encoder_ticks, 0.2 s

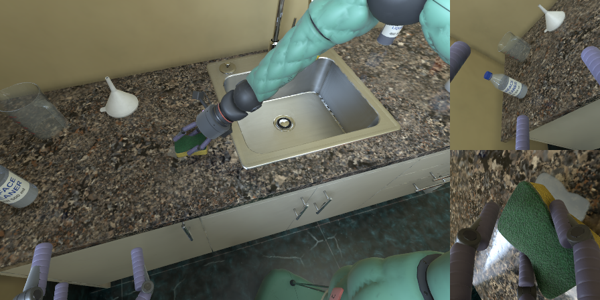R joints 22 44 17 85 86 24 65, 674 -234 943, 60 45 -66, 26 -89 -38, 53. L joints 12 -6 37 119 118 50 -9, 528 104 1224, 76 -63 -17, -64 -68 -35, 102. Torso joints 335. Camera 355 55 1524, 29 -46 -84, -87 -50 -3
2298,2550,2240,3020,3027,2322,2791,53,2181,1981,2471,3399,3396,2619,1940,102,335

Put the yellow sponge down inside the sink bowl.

2267,2603,2203,2977,2987,2306,2861,52,2180,1981,2471,3398,3396,2619,1941,102,335
